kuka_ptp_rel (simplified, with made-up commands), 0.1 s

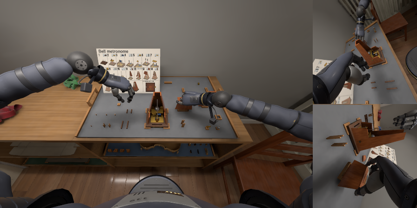R joints 65 60 -84 110 67 -26 -50, 564 -174 914, 68 0 -73, 0 100 0, 57, tips 15 -4 125, 16 93 126, 6 44 69, -10 40 61, -21 40 56. L joints 90 57 -87 112 105 -59 -24, 475 147 1027, 0 0 -100, -26 97 0, 13, tips 15 -33 124, 24 -60 125, 6 -61 126, -10 -40 66, -22 -39 60. Torso joints 704. Base. Head 0 50. Camera 127 0 1411, 64 0 -77, 0 -100 0

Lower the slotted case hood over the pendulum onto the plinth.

R: PTP_REL {A1 0.68, A2 0.29, A3 0.35, A4 0.54, A5 0.72, A6 -0.81, A7 -0.03}
R: GRIP(42.5)
L: GRIP(12.3)
